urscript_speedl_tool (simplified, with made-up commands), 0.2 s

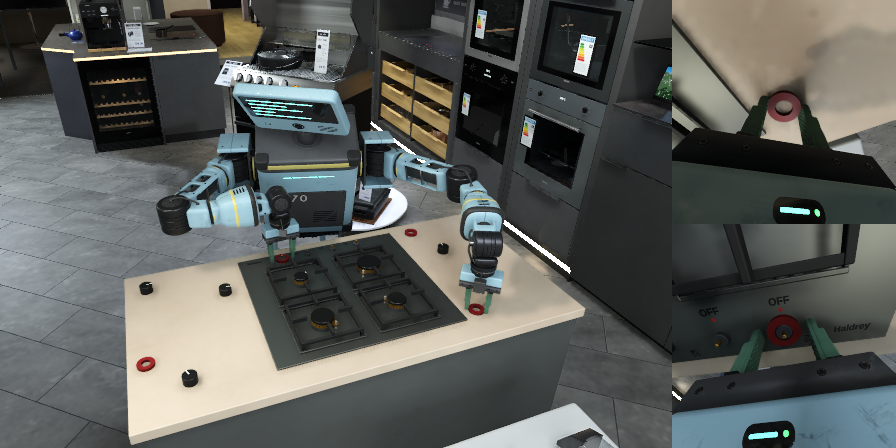R -178 924 1426, 0 100 1, -91 0 -42, 59. L 398 928 1169, 0 100 -1, 93 0 -36, 42. Base. Camera 1812, 0 49 87, 100 0 0

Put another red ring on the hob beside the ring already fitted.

right: speedl(in_tool([0.000, 0.011, -0.046, 0.00, 0.00, 0.00]), a=5)
right: rq_move(119)
left: speedl(in_tool([0.002, -0.009, -0.049, 0.00, 0.00, 0.00]), a=5)
left: rq_move(185)
set_base([0.000, 0.000, 0.00])
